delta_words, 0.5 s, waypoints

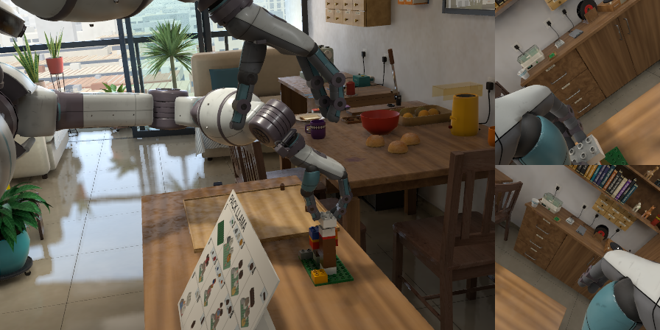R 42 184 827, 0 100 0, 98 0 21, 119, tips 21 -14 152, 30 130 154, 6 130 155. L 148 517 1226, -1 100 1, -99 -1 -13, 26, tips 22 -34 153, 33 -80 154, 9 -79 155. Base. Camera 684, -2 30 95, 100 7 0

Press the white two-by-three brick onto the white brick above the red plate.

R right 0 L right 2 down 10 away 2 tipaway 1 cw 1 tipright 1 close 15t502474492i499511496m499513494 B500500500
